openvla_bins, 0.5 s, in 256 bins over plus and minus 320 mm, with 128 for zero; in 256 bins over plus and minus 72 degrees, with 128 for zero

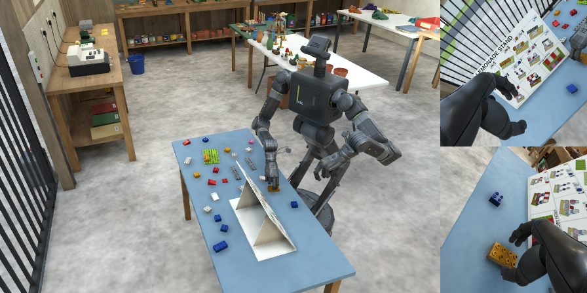R 303 212 1849, 2 83 56, 4 56 -83, 47, tips 15 16 124, 24 77 125, 6 78 125, -10 40 66, -22 39 60. L 475 137 1472, 3 83 56, 100 -5 2, 47, tips 15 -15 124, 24 -78 125, 7 -77 125, -10 -40 66, -21 -39 59. Base. Camera 1260, -3 -83 -56

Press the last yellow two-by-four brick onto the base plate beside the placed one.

129 134 131 128 127 128 97 128 130 128 128 126 128 128 126 128 128 128 128 128 128 128 128 128 128 128 128 128 126 128 128 128 128 128 128 128 128 128 128 128 128 128 128 128 128 128 128
